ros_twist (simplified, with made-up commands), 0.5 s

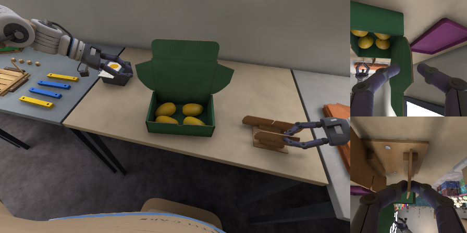R 441 -301 62, 1 74 -67, -100 2 0, 0, tips 0 -7 145, 0 6 146. L 519 288 183, 37 -70 -61, 88 47 0, 26, tips 0 21 146, 0 -21 147. Base. Head 13 52. Camera 100 17 526, 59 14 -80, 22 -97 0

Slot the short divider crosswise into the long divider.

right_twist: {linear: {x: 0.012, y: 0.009, z: 0.103}, angular: {x: 0.01, y: -0.01, z: -0.41}}
right_gripper: {position: 0.000}
right_thumb: {thumb_x: 0.000, thumb_y: 0.000, thumb_z: 0.000}
right_index: {index_x: 0.000, index_y: 0.000, index_z: 0.000}
left_twist: {linear: {x: 0.000, y: 0.001, z: 0.000}, angular: {x: 0.00, y: 0.00, z: 0.00}}
left_gripper: {position: 0.026}
left_thumb: {thumb_x: 0.000, thumb_y: 0.000, thumb_z: 0.000}
left_index: {index_x: 0.000, index_y: 0.000, index_z: 0.000}
cmd_vel: {linear: {x: 0.000, y: 0.000}, angular: {z: 0.000}}
head: {pan: 0.00, tilt: 0.00}
